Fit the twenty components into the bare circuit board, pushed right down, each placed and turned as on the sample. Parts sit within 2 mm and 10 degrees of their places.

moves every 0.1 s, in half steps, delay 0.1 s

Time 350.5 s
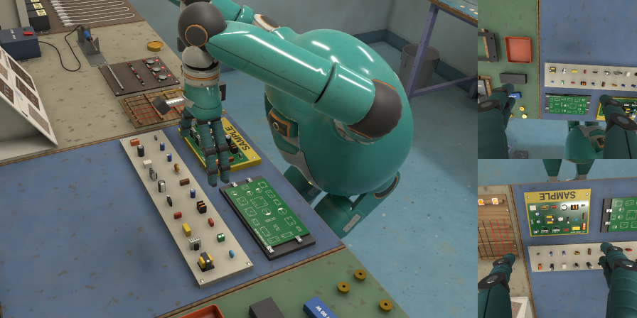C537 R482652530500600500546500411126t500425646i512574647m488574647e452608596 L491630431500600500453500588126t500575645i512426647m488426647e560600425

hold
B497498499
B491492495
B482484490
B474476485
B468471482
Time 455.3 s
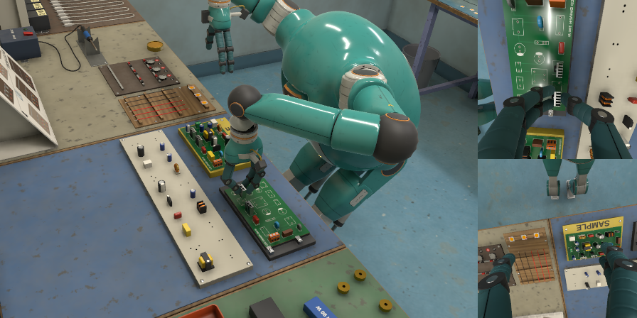C537 R493652572500600500537500407126t500425646i512574647m488574647e471608641 L513689476503600502411504454006t500512646i512489647m488489647e579626444

L500508500
hold
hold
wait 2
Li500505498
hold
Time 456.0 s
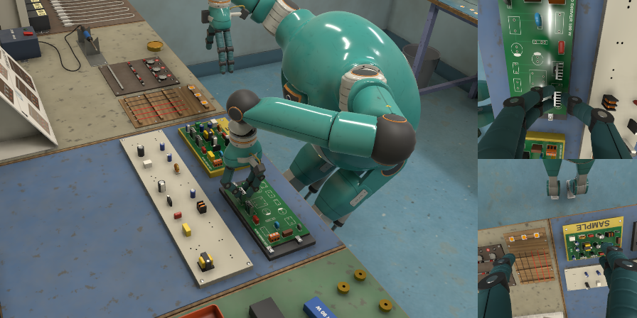C537 R493652572500600500537500407126t500425646i512574647m488574647e471608641 L513691476504600502411504455006t500512646i512489647m488489647e578627444

hold
L498502499
L498504499501500498500
L500504500
L502504501
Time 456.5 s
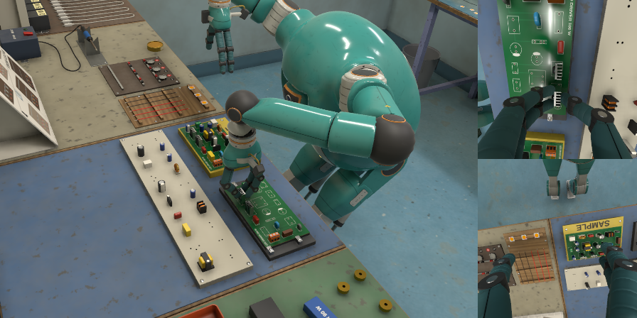C537 R493652572500600500537500407126t500425646i512574647m488574647e471608641 L513691476505600502411505455006t500512646i512489647m488489647e578627444

L502506501
L500506500
hold
hold
hold
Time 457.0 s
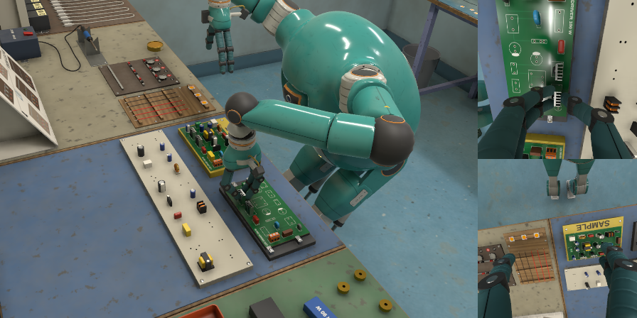C537 R493652572500600500537500407126t500425646i512574647m488574647e471608641 L513692476505600502411505455006t500512646i512489647m488489647e578627444

L500502500
L500506500
L500506500
L500504500t500496499i500504499m500503499
Lt500499500i500501500m500501500
Lt500501500i500499500m500499500
Lt500502500i500498500m500498500
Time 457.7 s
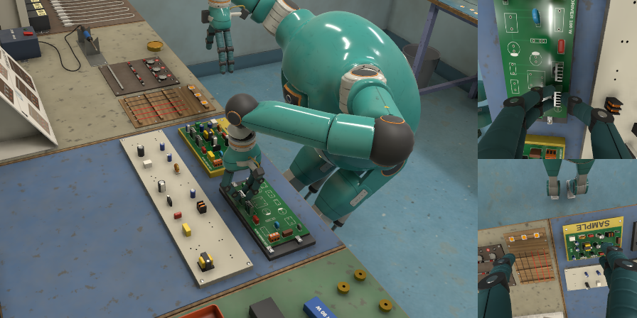C537 R494652572500600500537500407126t500425646i512574647m488574647e471608641 L513693476505600502411505455007t500513646i512488647m488488647e578628443

Lt500503500i500496500m500496500
Lt500503500
hold
hold
Lt500500499
Li500500499
Lm500500499
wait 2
L500492500
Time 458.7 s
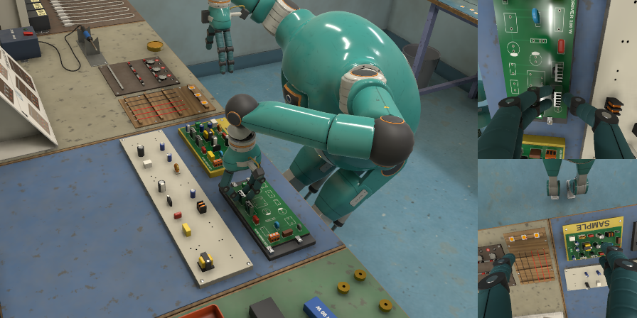C537 R493652572500600500537500407126t500425646i512574647m488574647e471608641 L513693476505600502411505455014t500516645i512485646m488485646e578628443

L498484499
L491476500500504500500
L480472504500510500500
L456474507500522500500e458488508
L430480510501536503500
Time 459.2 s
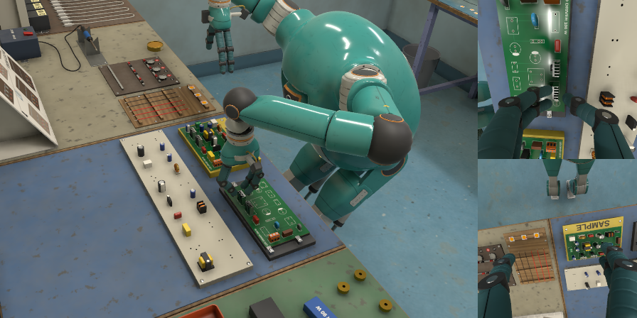C537 R494652572500600500537500407126t500425646i512574647m488574647e471608641 L511689476505600502410505458014t500516645i512485646m488485646e576627444

L410488511501544503500
L403498512499546502500
L411508512499542502500
L430516510499536502500
L457524505499522502500
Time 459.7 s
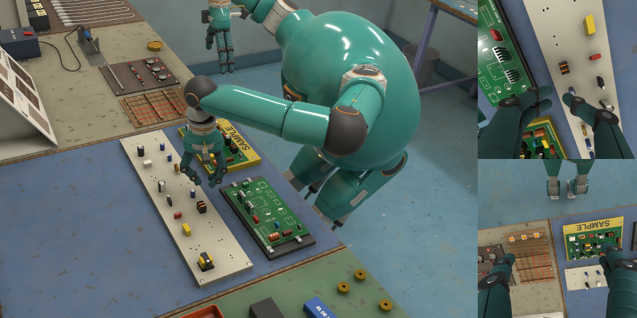C537 R493652572500600500537500407126t500425646i512574647m488574647e471608641 L489687479504600500400504494014t500516645i512485646m488485646e555627449

L480528504499510502500
L496526500
L500520500
L500512500
L500506500
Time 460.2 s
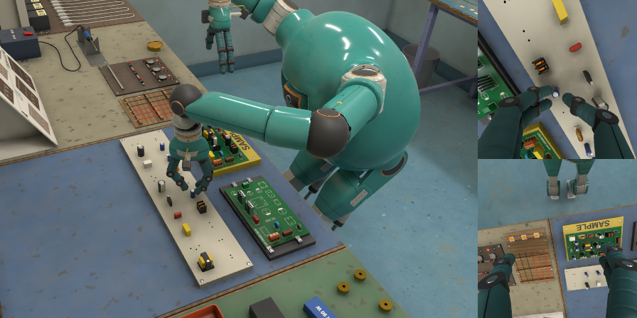C537 R494652572500600500537500407126t500425646i512574647m488574647e471608641 L483693480504600500400504504014t500516645i512485646m488485646e549630451

hold
hold
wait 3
L500508500
L500514500t500496500i500504500m500503500
L500512500m500504500
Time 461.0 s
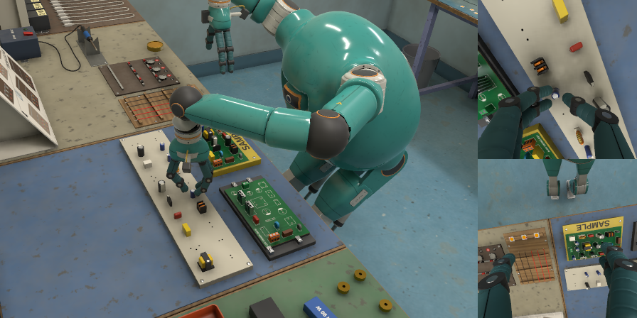C537 R493652572500600500537500407126t500425646i512574647m488574647e471608641 L483694480503600500400503504014t500516645i512485646m488485646e549631451

L500506500t500496500i500504500m500504500
Lt500496500i500504500m500504500
L500502500t500496500i500504500m500504500
Lt500498500i500505500m500504500
Li500501500m500501500
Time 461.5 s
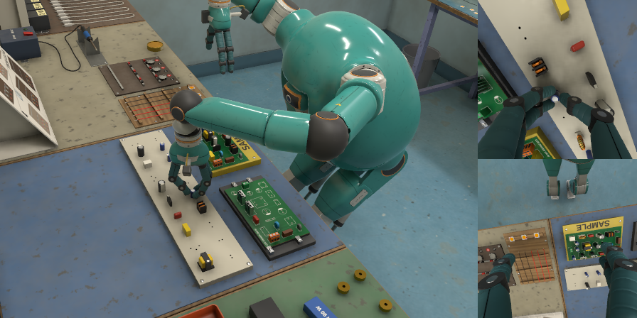C537 R493652572500600500537500407126t500425646i512574647m488574647e471608641 L483696480503600500400503504004t500511646i512490647m488490647e549632451

Lt500498499i500501499m500501499
hold
L500498500
L500490500
L502480501
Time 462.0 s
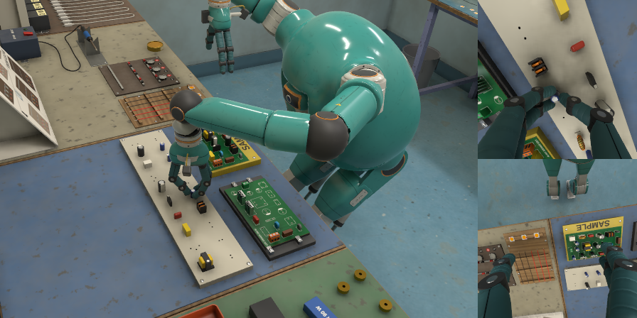C537 R493652572500600500537500407126t500425646i512574647m488574647e471608641 L483696480503600500400504504003t500510645i512490647m488490646e549632451

L504466500e509482500
L515456501e513474500
L543456504
L573462510
L601474512
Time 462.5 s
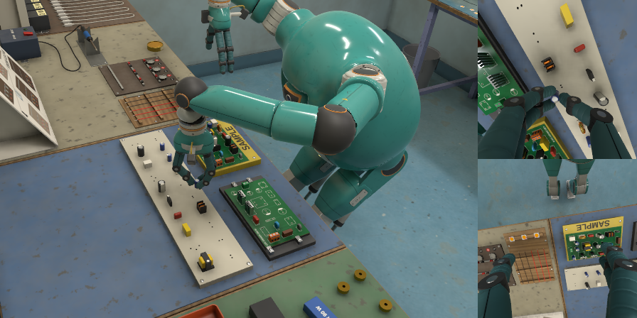C537 R493652572500600500537500407126t500425646i512574647m488574647e471608641 L487687480503600500400503504004t500510645i512490647m488490646e553627450

L617488511
L610504512
L590518511
L556528508
L526532502
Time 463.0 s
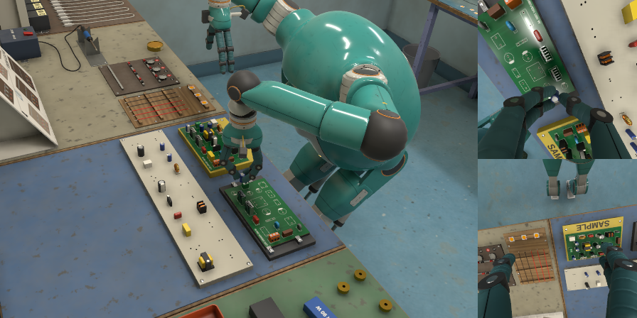C537 R494652572500600500537500407126t500425646i512574647m488574647e471608641 L514685483503600499400503504004t500510645i512490647m488490646e576625444

L507530499
L500522500
L500514500
L500508500
hold
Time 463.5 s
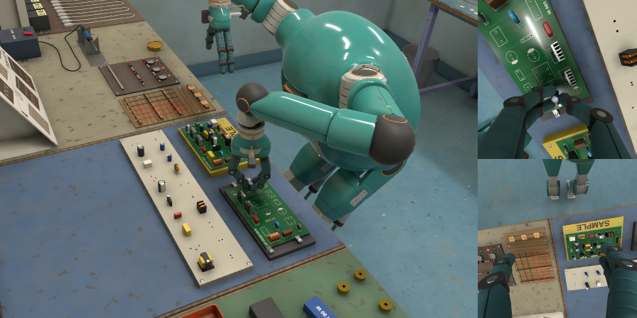C537 R493652572500600500537500407126t500425646i512574647m488574647e471608641 L518692483503600500400503504004t500510645i512490647m488490646e578627443

hold
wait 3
L500502500500498500500
L498502499500494500500
L500504500
L500506500
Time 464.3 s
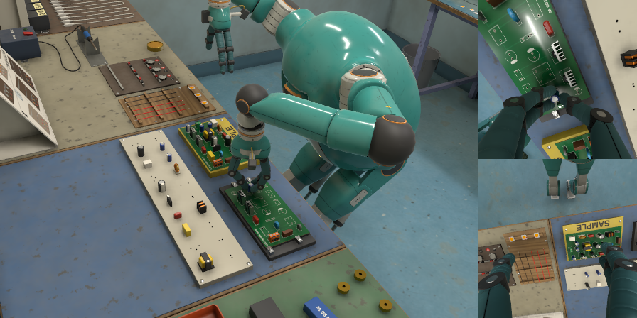C537 R493652572500600500537500407126t500425646i512574647m488574647e471608641 L518692483503600500400503502004t500510645i512490647m488490646e578627443

L500506500
L500504500
hold
L500502500
hold
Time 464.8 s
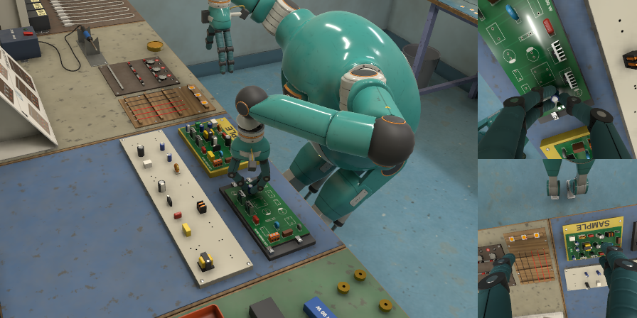C537 R493652572500600500537500407126t500425646i512574647m488574647e471608641 L518693483503600500400503502004t500510645i512490647m488490646e578628443

hold
L500502500
L500506500
L500506500
Lm500501500
Lt500499500i500501500
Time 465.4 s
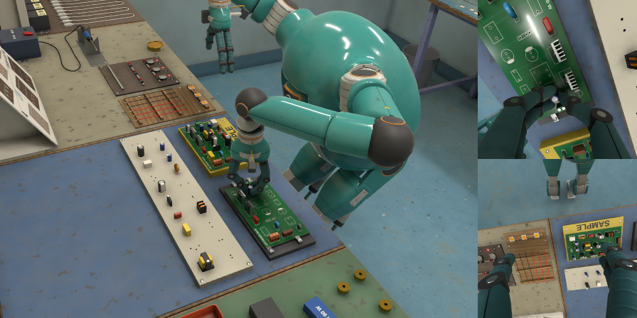C537 R493652572500600500537500407126t500425646i512574647m488574647e471608641 L518694484503600500400503502003t500510645i512490647m488490646e578628443

Lt500501500i500499500m500499500
Lt500503500i500498500m500498500
L500502500i500497500m500497500
Li500498500m500498500
Lt500501500
Lt500501500
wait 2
L500490500
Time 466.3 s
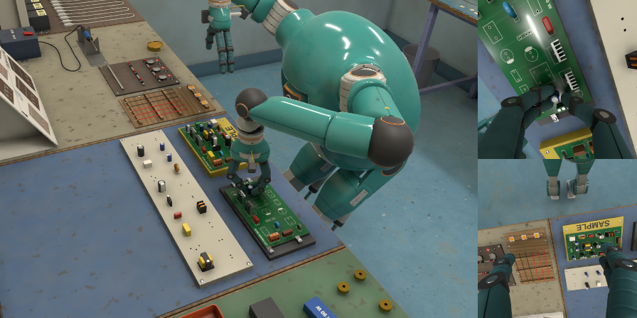C537 R493652572500600500537500407126t500425646i512574647m488574647e471608641 L518695484503600500400503502010t500514645i512487647m488487647e578628443

L498480499t500503500i500498500m500498500
L493470496499506502500e504488502
L480466490501516503500t500502500i500498500m500498500e496486504
L454470475502534501500e475490505
L430478461500554500500
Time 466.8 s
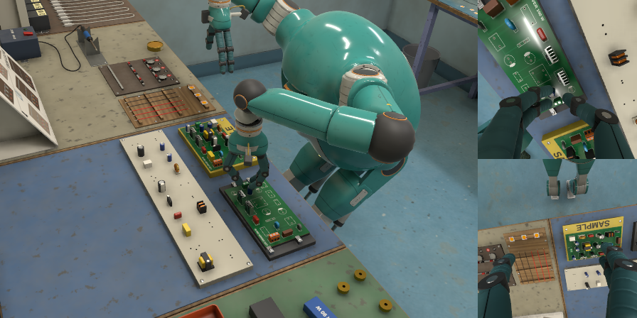C537 R494652572500600500537500407126t500425646i512574647m488574647e471608641 L514688482502600500401502510014t500517646i512485647m488485647e578626444

L410488451500568500500
L402496446500574500500
L398500445499576502500
L402502446499576502500
L414510453499568502500e434512521
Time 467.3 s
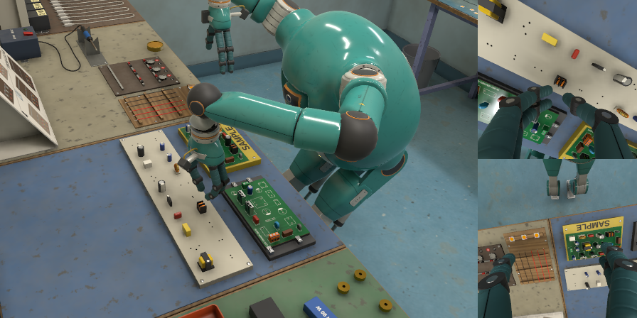C537 R493652572500600500537500407126t500425646i512574647m488574647e471608641 L490686468502600499426502567015t500517646i512485647m488485647e562628446

L430520461497556501500
L454528475497534501500
L479532489499516502500
L495530497
L500524500
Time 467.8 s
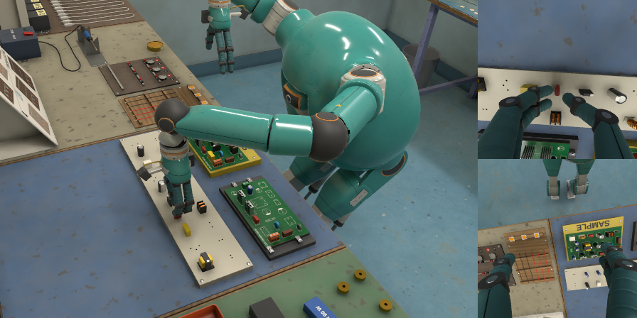C537 R493652572500600500537500407126t500425646i512574647m488574647e471608641 L477692461502600498454503589015t500517646i512485647m488485647e549632450

L500514500
L500506500
hold
L500502500
hold
hold
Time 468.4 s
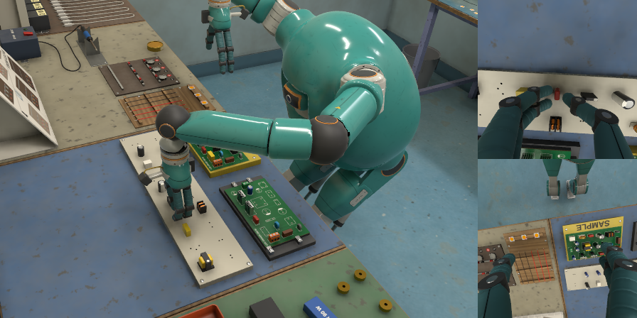C537 R494652572500600500537500407126t500425646i512574647m488574647e471608641 L477695461501600497454503589015t500517646i512485647m488485647e549633450

hold
L500506500
L500512500t500496500i500505500m500504500
L500512500t500495500m500505500
L498508499t500495500i500505500m500505500
Lt500495500i500506500m500505500
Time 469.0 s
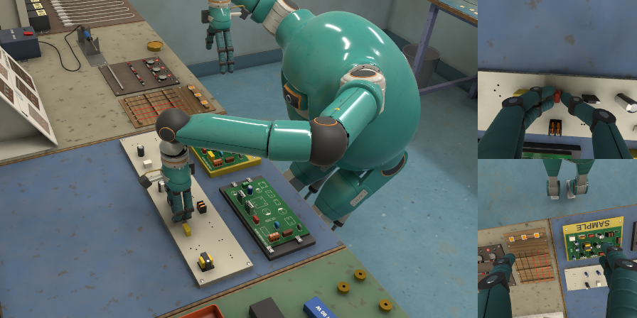C537 R493652572500600500537500407126t500425646i512574647m488574647e471608641 L477697461501600497454503589008t500513646i512488647m488488647e549634450

L500500500t500499500i500501500m500501500
Lt500497498i500503498m500502498
Lm500502498
Lt500495498i500504499m500504499
hold
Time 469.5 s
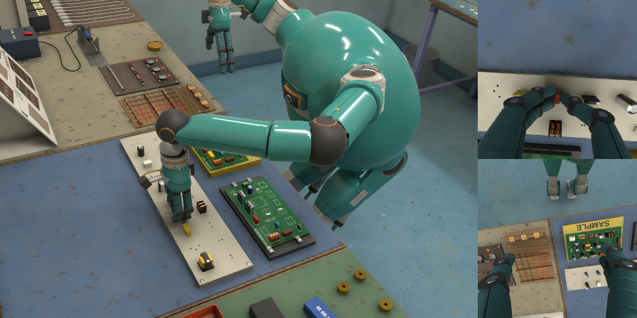C537 R493652572500600500537500407126t500425646i512574647m488574647e471608641 L477697461501600497454503589005t500512645i512490646m488489646e549634450

hold
L500490500
L500480500
L504466502500502500500
L514458503498510499500
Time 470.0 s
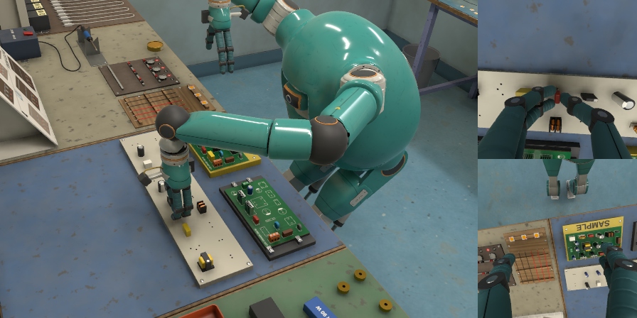C537 R493652572500600500537500407126t500425646i512574647m488574647e471608641 L477694461501600497454503589005t500512645i512490647m488489647e549634450

L539456511500530500500
L569462519500554500500
L597476526500574500500e587482474
L615488530501588498500e601480477
L620496533503594499500
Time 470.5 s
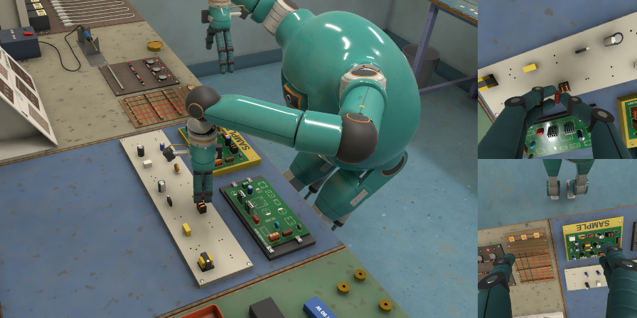C537 R493652572500600500537500407126t500425646i512574647m488574647e471608641 L493685466499600496497504600005t500512645i512490647m488489647e562629446

L622500534503594499500
L623500532501594498500
L618502532499592497500
L604510529501582498500
L584518524501566498500
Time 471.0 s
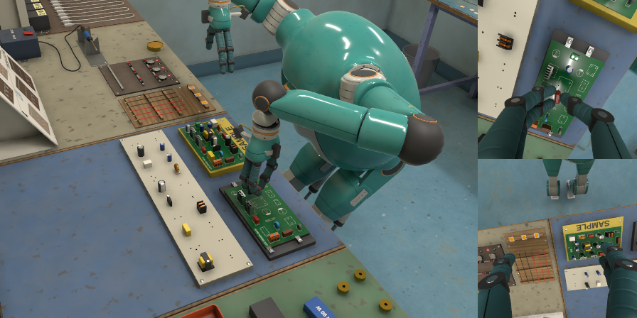C537 R494652572500600500537500407126t500425646i512574647m488574647e471608641 L525685474497600497574504568005t500512645i512490647m488490647e591626444

L553526515501542498500
L524532505501520498500
L508530502
L500524500
L500514500
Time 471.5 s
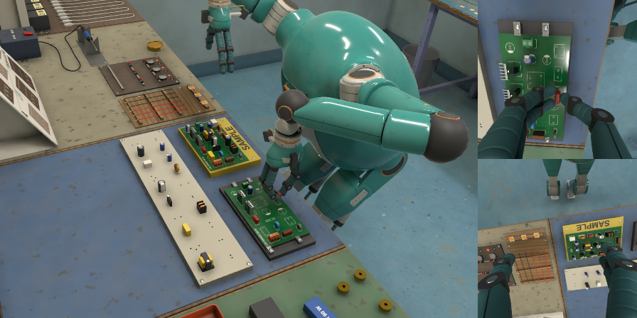C537 R493652572500600500537500407126t500425646i512574647m488574647e471608641 L535692477497600498589503546005t500512645i512490647m488490647e604626446

L500506500
L500502500
hold
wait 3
L498500499500498500500
L499500497501496498500
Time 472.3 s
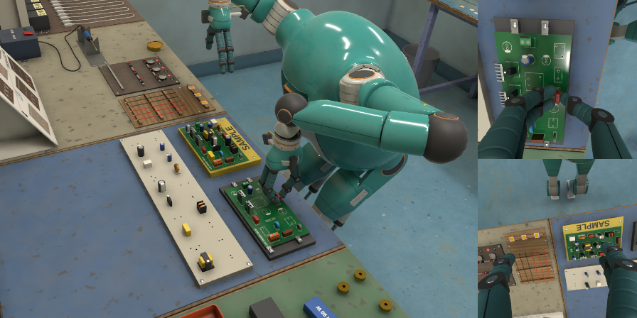C537 R493652572500600500537500407126t500425646i512574647m488574647e471608641 L535693477497600498589503546005t500512645i512490647m488490647e603626446

L499502497
L501504498
L500506500
L500506500
hold
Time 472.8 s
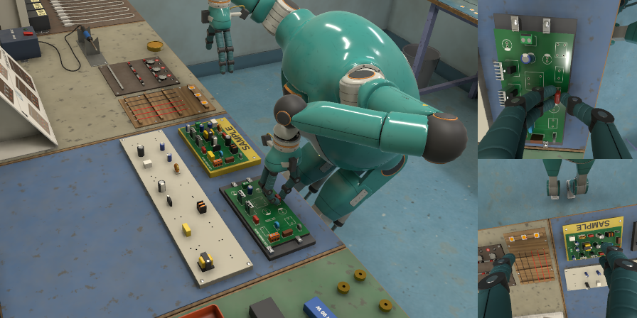C537 R493652572500600500537500407126t500425646i512574647m488574647e471608641 L535694477498600499588502547005t500512645i512490647m488490647e603626446

hold
Lt500496499i500505498
hold
hold
L500502500
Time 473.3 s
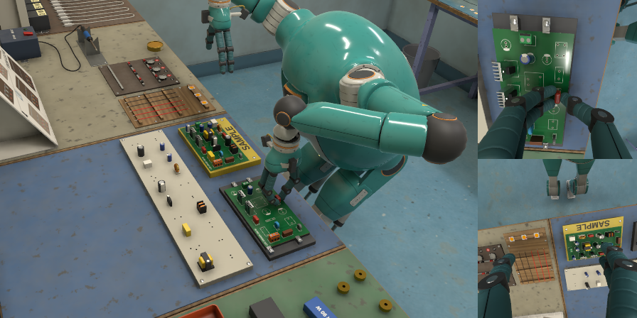C537 R493652572500600500537500407126t500425646i512574647m488574647e471608641 L535695477498600499588502547005t500512646i512490647m488490647e603626446

L500506500
L500506500
Lt500497499i500503499m500502499
L500502500t500499500i500501500m500501500
Lt500501500i500499500m500499500
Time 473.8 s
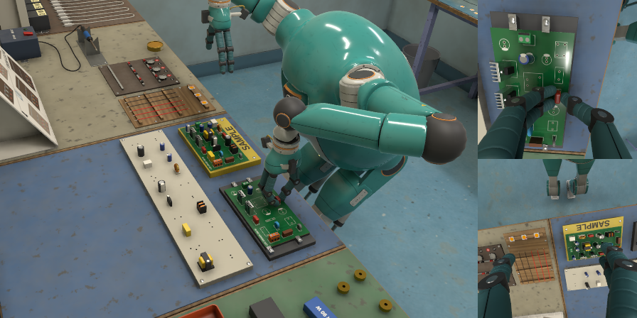C537 R494652572500600500537500407126t500425646i512574647m488574647e471608641 L535696477498600499588502547005t500512646i512490647m488489647e602626446

Lt500502500i500498500m500498500
Lt500504500i500497500m500497500
Lt500503500m500497500
Lt500503500
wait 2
Lt500502501i500499500
Lt500500501
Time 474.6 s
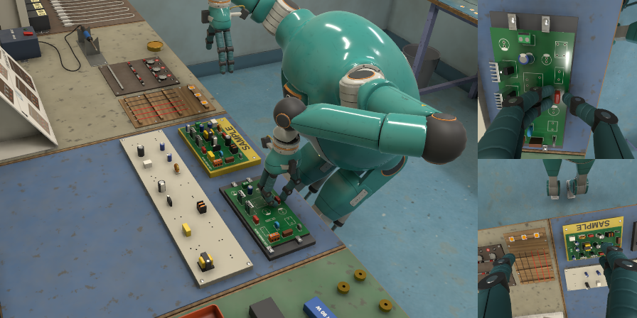C537 R493652572500600500537500407126t500425646i512574647m488574647e471608641 L535696477498600499588502547013t500517646i512487647m488486647e602626446

Lt500499500
Li500499500
L500498500
L500490500
L498480499t500501500i500498500
L489468499i500499500
L476462499t500500499
L444466497t500499500
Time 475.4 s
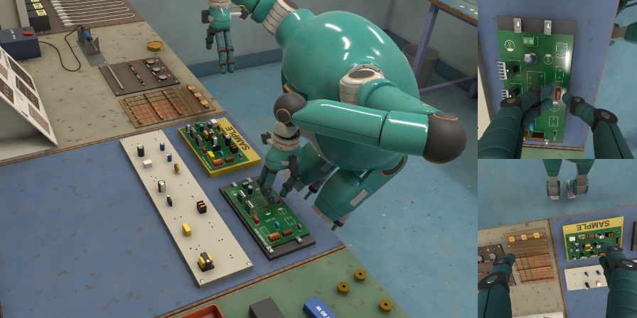C537 R494652572500600500537500407126t500425646i512574647m488574647e471608641 L534692477498600499588502547014t500516646i512485647m488486647e602626446

L411474494499500502500
L387488493e391504490
L377496492499502502500
L375498491
L377502492
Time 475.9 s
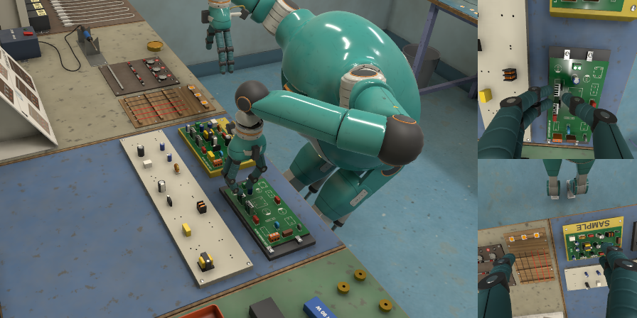C537 R493652572500600500537500407126t500425646i512574647m488574647e471608641 L510686475498600498588503547013t500515646i512485647m488486647e579627443

L375502491
L377502492e397508531
L392508493498502504500
L411516494
L446528496
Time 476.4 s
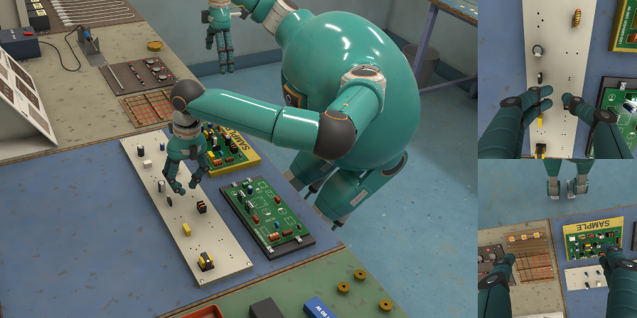C537 R493652572500600500537500407126t500425646i512574647m488574647e471608641 L478687473497600498589503546013t500515646i512485647m488486647e550631450

L475532496
L494528499
L500522500
L500514500
L501508498
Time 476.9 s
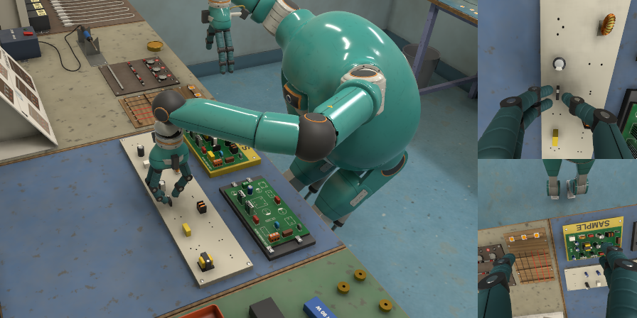C537 R494652572500600500537500407126t500425646i512574647m488574647e471608641 L471694473496600498589504546013t500515646i512485647m488486647e544634453

hold
hold
hold
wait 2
L500504500
L500510500t500495500i500505500m500505500
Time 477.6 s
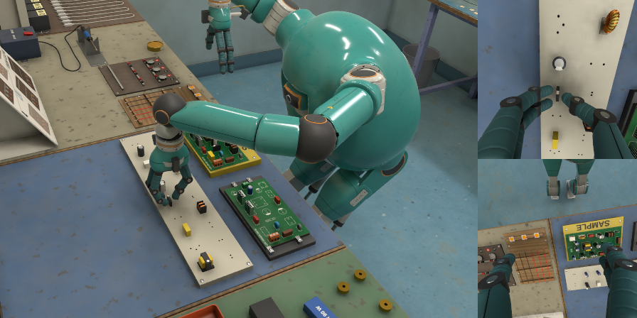C537 R493652572500600500537500407126t500425646i512574647m488574647e471608641 L471695472496600498589505546013t500515646i512485647m488486647e544635453

L500510500t500494500i500506500m500506500
L500508500t500494499i500506499m500506499
Lt500494499i500506499m500507499
Lt500498499i500502499m500502499
Lt500496499i500503499m500503499
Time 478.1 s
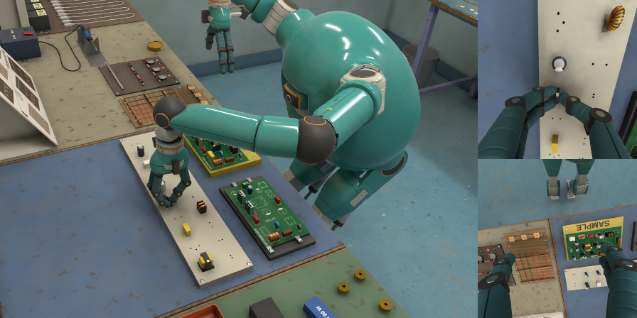C537 R494652572500600500537500407126t500425646i512574647m488574647e471608641 L471696472496600498589505546002t500510646i512491647m488491647e544636452

Lt500496498
hold
hold
L500490500
L500480500
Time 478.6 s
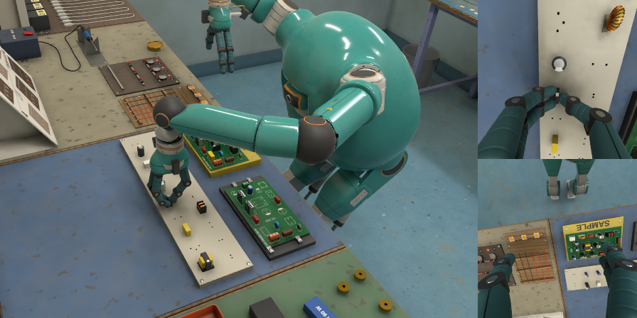C537 R493652572500600500537500407126t500425646i512574647m488574647e471608641 L471696472496600498589504546001t500510646i512491647m488491647e544636452

L503466499500496500500
L513458497500490500500
L539456493500470500500
L571460488501446498500
L598474482501426498500e587472469
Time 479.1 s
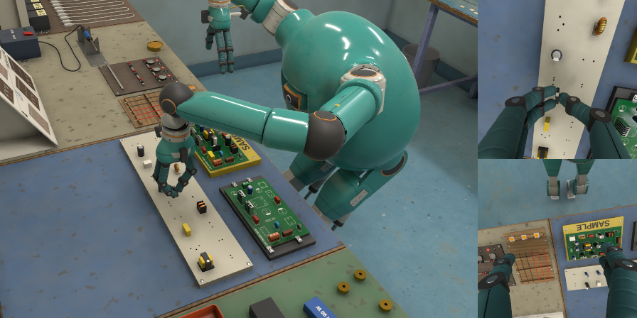C537 R493652572500600500537500407126t500425646i512574647m488574647e471608641 L476687471497600497580505559001t500510646i512491647m488491647e548632451

L615488479500414500500
L623496478500408500500
L625500477499406497500
L623500477499404497500
L620500479498408499500
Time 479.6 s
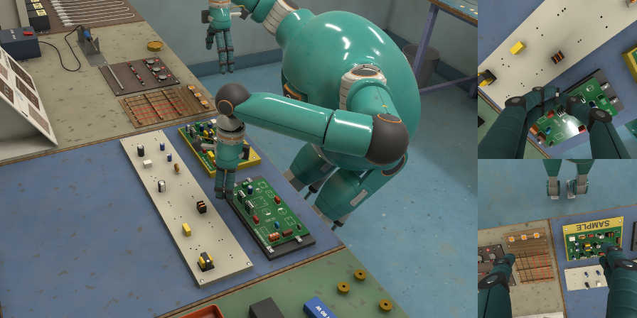C537 R493652572500600500537500407126t500425646i512574647m488574647e471608641 L508684466500600495512505599001t500510646i512491647m488491647e575627444

L606508481498418499500
L586518485500434500500
L552528490500458500500
L523532494498480499500
L505528498
